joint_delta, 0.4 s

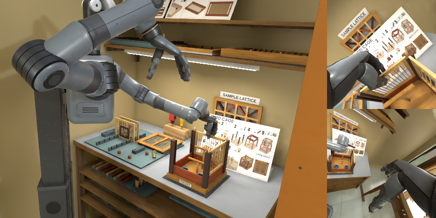R joints 99 138 -52 139 -58 82 -149, 301 -241 1441, 0 0 -100, 100 0 0, 96, tips 17 -13 122, 29 106 123, 6 107 125, -18 107 121. L joints 44 33 -57 86 13 -87 93, 661 158 1049, 6 5 -100, -80 -60 -8, 17, tips 16 -30 124, 25 -64 125, 6 -63 125, -13 -39 66. Torso joints 856. Camera 94 -1092 1588, 22 93 -29, 98 -21 6

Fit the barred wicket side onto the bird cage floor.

R500498502500500501502500t500500500i500500500m500500500r500500500 L501567542604549475435501t500500500i501499500r500500500
